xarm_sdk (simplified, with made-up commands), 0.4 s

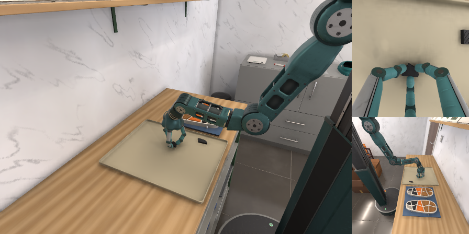R 508 -164 22, 0 0 -100, -72 69 0, 23, tips 0 -19 152, 18 10 152, -17 10 152. Base. Camera 416 602 622, 9 -85 -51, -99 -11 1
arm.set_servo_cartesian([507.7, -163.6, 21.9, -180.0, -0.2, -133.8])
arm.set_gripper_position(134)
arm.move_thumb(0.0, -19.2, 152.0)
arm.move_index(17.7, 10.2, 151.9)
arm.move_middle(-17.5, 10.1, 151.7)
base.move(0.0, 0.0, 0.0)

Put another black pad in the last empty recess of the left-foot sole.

arm.set_servo_cartesian([503.5, -173.2, 45.6, -181.5, 7.0, -148.4])
arm.set_gripper_position(48)
arm.move_thumb(0.0, -13.4, 149.7)
arm.move_index(8.8, 5.0, 147.9)
arm.move_middle(-9.8, 5.5, 148.3)
